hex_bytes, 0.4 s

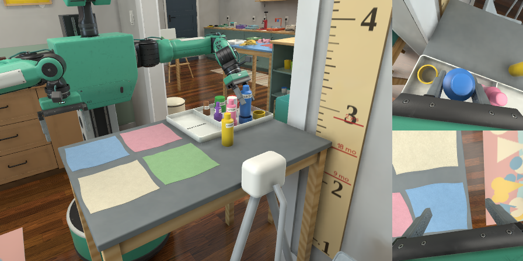R -427 357 825, 0 100 0, -83 0 -55, 110. L 196 382 1136, 39 82 -42, -73 -1 -69, 47. Base. Camera 489, -2 41 91, 100 5 0

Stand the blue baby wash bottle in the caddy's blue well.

8008008008008008000007877FE8C5800800800ABD800800800
